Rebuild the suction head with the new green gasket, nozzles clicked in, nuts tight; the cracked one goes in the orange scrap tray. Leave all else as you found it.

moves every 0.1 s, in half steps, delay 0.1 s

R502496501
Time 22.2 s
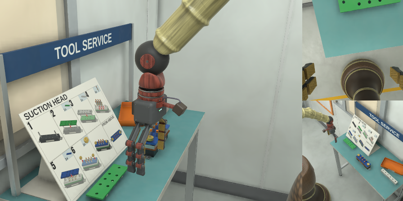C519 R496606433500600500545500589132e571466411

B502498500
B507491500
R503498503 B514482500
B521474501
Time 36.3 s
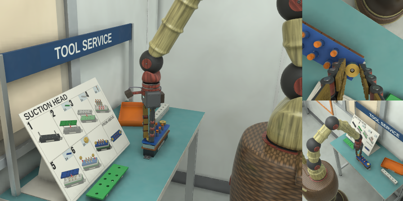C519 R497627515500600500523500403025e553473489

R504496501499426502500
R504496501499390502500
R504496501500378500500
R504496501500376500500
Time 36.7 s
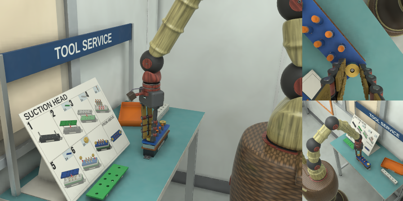C519 R497627515500600500563500422025e553473489

R504496501500376500500
R504496501498376499500
R504496501498376499500
R504496501498376499500
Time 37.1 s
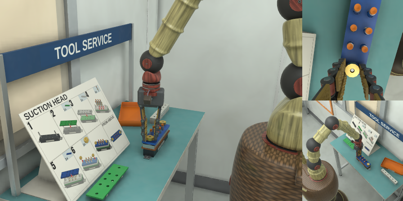C519 R497627515500600500600500500025e553473489

R504496501500376500500
R504496501500376500500
R504496501498376499500
R504496501498376499500
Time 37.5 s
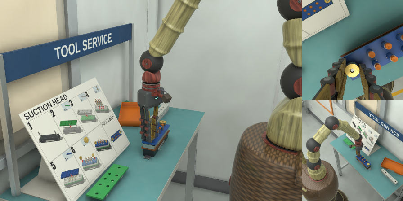C519 R497627515500600500563500578025e554473489

R504496501498376499500
R504496501500376500500
R504496501500376500500
R502496501498376499500
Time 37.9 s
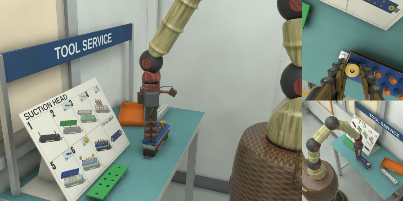C519 R497627515500600500480500598025e553473489

R502496501498376499500
R502496501500376500500
R504496501499376502500
R504496501499376502500
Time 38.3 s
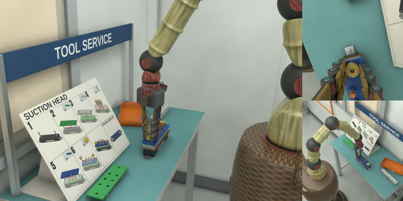C519 R497627515500600500411500546025e553473489

R502496501500376500500
R502496501500376500500
R502496501500376500500
R502496501499402502500
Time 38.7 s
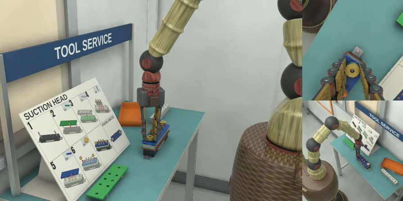C519 R497627515500600500408500460025e553473489

R502496501499450502500
R502496501500486500500
hold
hold
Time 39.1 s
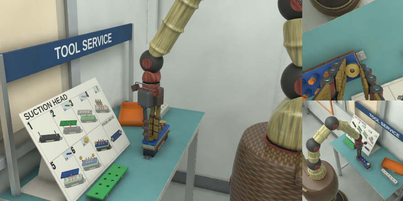C519 R497627515500600500434500424025e553473489

R502496501500500500510
hold
hold
hold
hold
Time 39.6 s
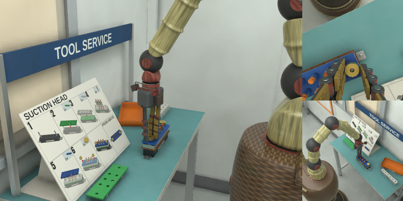C519 R497627515500600500435500424032e553473489

hold
R504498501500526500500
R504498501500574500500
R504498501502610501500
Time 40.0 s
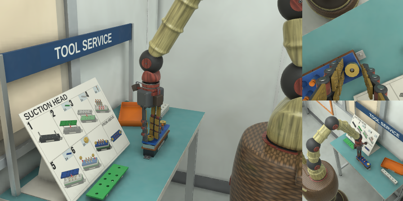C519 R497627515500600500425500433035e553473489

R502498501502624501500
R502496501500624500500
R501496503500624500500
R503498503500624500500
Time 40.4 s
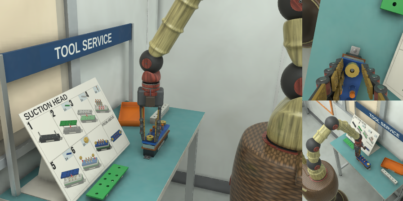C519 R497627515500600500401500514035e553473489

R504498501502624501500
R504496501502626501500
R504496501500626500500
R504498501500624500500
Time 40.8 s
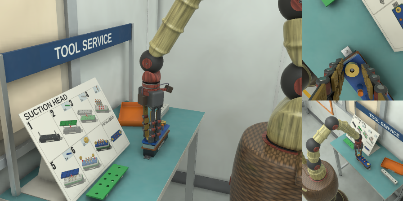C519 R497627515500600501450499586035e554473489

R504498501500624500500
R504496501500624500500
R504496501500624500500
R504496499500624500500
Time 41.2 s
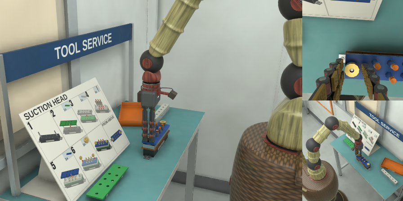C519 R497627515500600500535500594035e554473489

R503498499500624500500
R503498499500624500500
R503496499500624500500
R502496501500624500500
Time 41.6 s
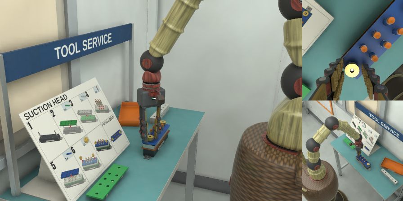C519 R497627515500600500595500531035e554473489

R502496501500624500500
R502498501500626500500
R503496499500626500500
R503496499500624500500
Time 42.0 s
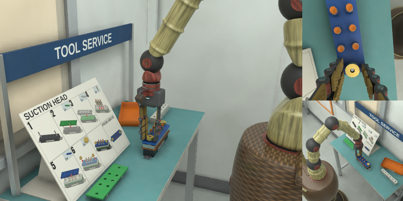C519 R497627515500600499584500445035e554473489

R503496499502624501500
R502498501503598499500
R502498501500550500500
hold
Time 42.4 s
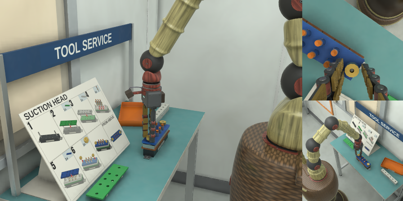C519 R497627514500600500523500403035e554473489

hold
R504496501500500500486
hold
hold
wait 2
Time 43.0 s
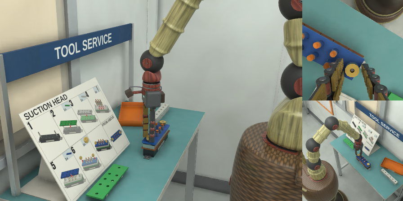C519 R497627515500600500521500402035e554473489

hold
hold
hold
R503498499500492500500
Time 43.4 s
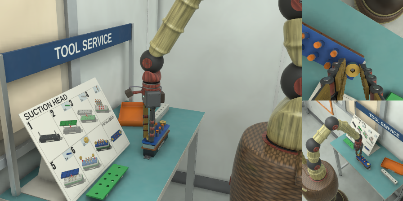C519 R497627515500600500521500402026e554473489

R503498499500454500495
R504498499500412500500
R504496499500388500500
R504496499498384499500
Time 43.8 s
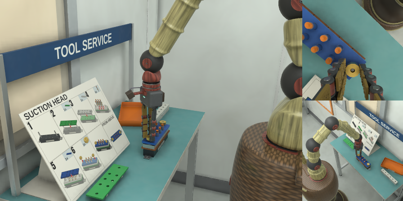C519 R497627515500600500550500413025e554473489

R504496499498384499500
R504496499498384499500
R504496501498384499500
R504498501498384499500
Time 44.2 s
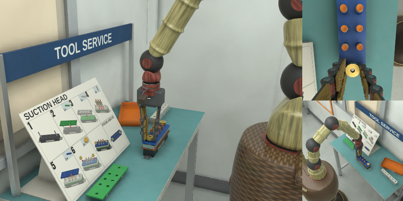C519 R497627515500600500598500478025e554473489

R504498501498384499500
R504498501498384499500
R504498501498384499500
R504496501498384499500
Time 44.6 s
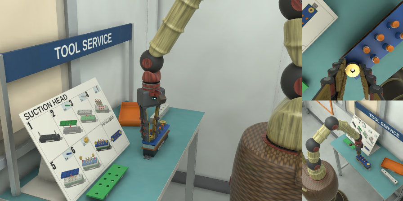C519 R497627515500600500582500558025e554473489

R504496501500384500500
R504496501500384500500
R503496503500384500500
R503496503500384500500
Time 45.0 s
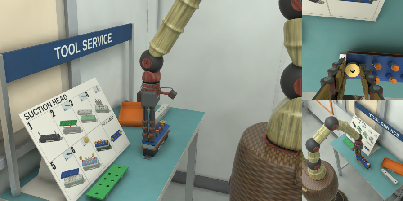C519 R497627515500600500512500599025e554473489

R503498503500384500500
R501498503500384500500
R501498503498382499500
R501498503498382499500
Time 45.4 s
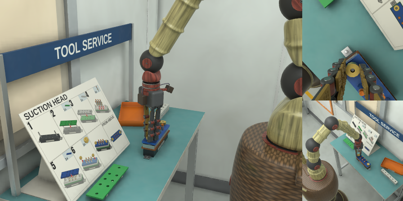C519 R497626515500600500435500576025e554473489

R502496501500384500500
R502496501500384500500
R502496501500384500500
R502496501499384502500
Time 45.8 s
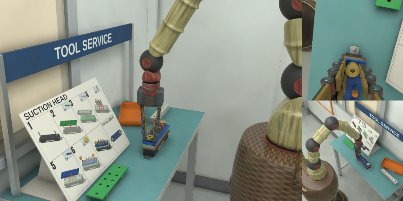C519 R497626515500600500400500502025e554473489

R502496501499384502500
R502496501499392502500
R502496501499430502500
hold
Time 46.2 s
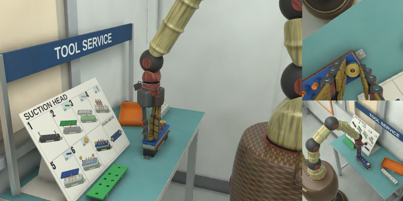C519 R497626515500600500430500429025e554473489

hold
hold
R502498501500500500510
hold
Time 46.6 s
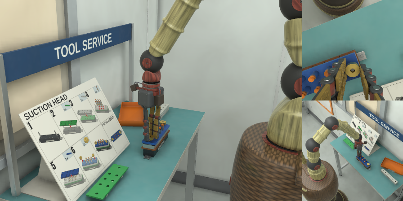C519 R497626515500600500438500421025e554473489

hold
hold
hold
hold
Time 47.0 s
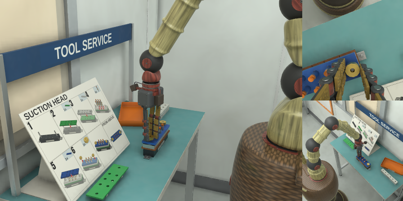C519 R497627515500600500439500421031e554473489

hold
hold
R502496501499526502500
R502496501500574500500
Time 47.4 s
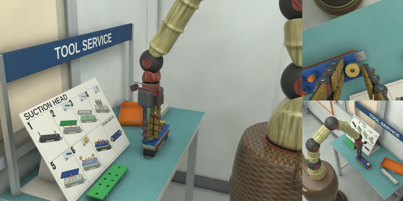C519 R497627515500600500438500422035e554473489

R502496501500610500500
R502496501500624500500
R504498501500624500500
R504498501500624500500
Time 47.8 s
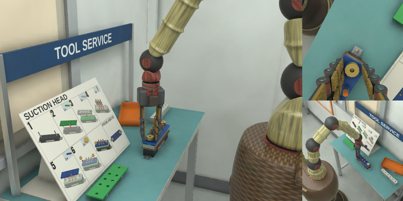C519 R497626515500600500401500487035e554473489

R503498503500624500500
R501496503502624501500
R502496501501624498500
R504496499500624500500
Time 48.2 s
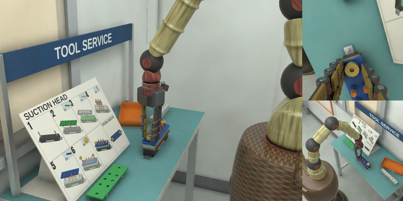C519 R497626515500600500428500569035e554473489

R504498501500626500500
R504498501500626500500
R504496501500624500500
R504496501500624500500
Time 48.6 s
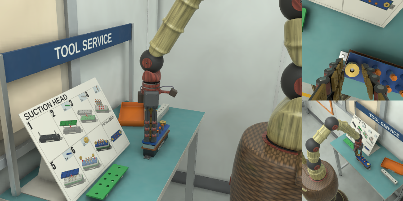C519 R497627515500600500509500600035e554473489

R504496499500624500500
R503498499501624498500
R503498499501624498500
R502496501500624500500
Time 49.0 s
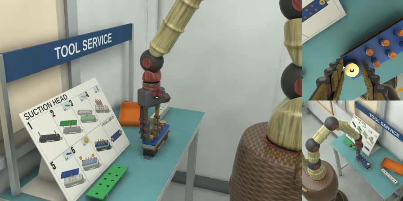C519 R497626515501600500583500556035e554473489

R502496501502624501500
R504496501502624501500
R503498499500624500500
R503498499500626500500
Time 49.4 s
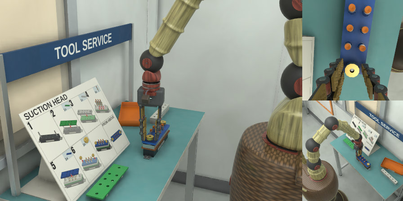C519 R497626515500600500596500471035e554473489

R502498501500626500500
R502496501502624501500
R502496501502598501500
R503496499500550500500
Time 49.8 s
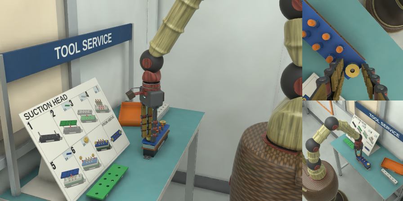C519 R497626515500600500538500407035e554473489

hold
hold
R502498501500500500486
hold
hold
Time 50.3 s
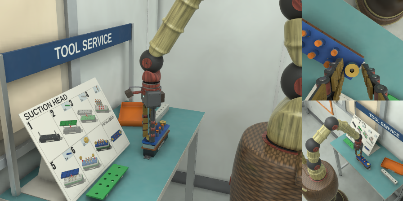C519 R497627514500600500526500403035e554473489

hold
R504496501
hold
hold
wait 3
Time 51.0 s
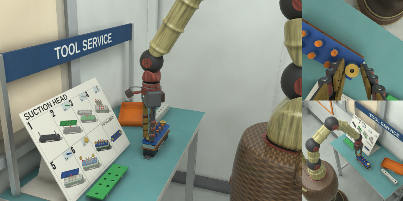C519 R497626515500600500526500403028e554473489

hold
hold
R503496499500492500495
R504496499499450502500
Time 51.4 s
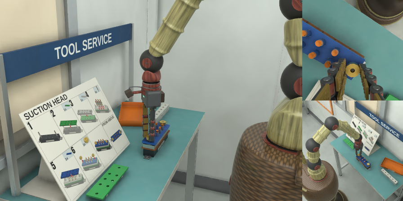C519 R497626515500600500526500403026e554473489

R504496499499404502500
R504496499500382500500
R504496501500376500500
R504496501498376499500
